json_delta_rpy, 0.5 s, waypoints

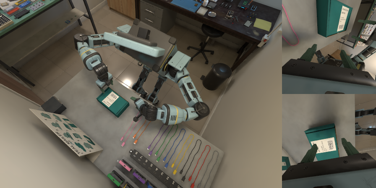R 470 -86 992, 4 2 -100, -100 0 -4, 80. L 440 154 988, -16 -74 -65, -15 -63 76, 78. Base. Camera 702 416 1883, -34 -27 -90, -61 79 -1

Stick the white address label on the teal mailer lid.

{"right": {"position": {"x": -15.7, "y": -116.2, "z": 28.3}, "rotation": {"roll": -0.2, "pitch": 0.1, "yaw": 0.0}}, "left": {"position": {"x": 0.1, "y": -0.3, "z": -0.2}}, "base": {"forward": 0.0, "left": 0.1, "turn_left": 0.0}}
